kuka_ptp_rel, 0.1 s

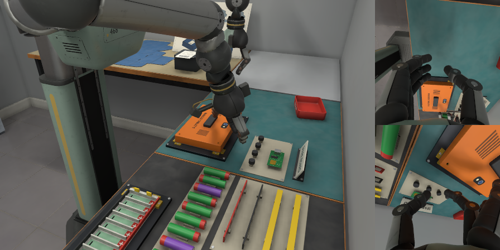R joints 104 38 -111 116 -56 -5 36, 524 -91 73, 24 26 -94, -66 75 5, 27, tips 0 -23 145, 23 103 129, 0 22 146, -23 99 132. L joints 130 49 -127 132 -70 15 -13, 405 245 124, 0 0 -100, 100 0 0, 26, tips 0 23 145, 23 -20 146, 0 -21 147, -23 -20 147. Torso joints 662. Base. Camera 668 -722 467, -36 79 -50, 91 41 -1

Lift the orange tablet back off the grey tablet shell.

R: PTP_REL {A1 0.68, A2 -4.06, A3 0.28, A4 -0.24, A5 -2.00, A6 3.11, A7 -4.36}
R: GRIP(26.9)
L: PTP_REL {A1 -0.01, A2 0.00, A3 0.01, A4 0.07, A5 0.01, A6 -0.05, A7 0.06}
L: GRIP(25.3)
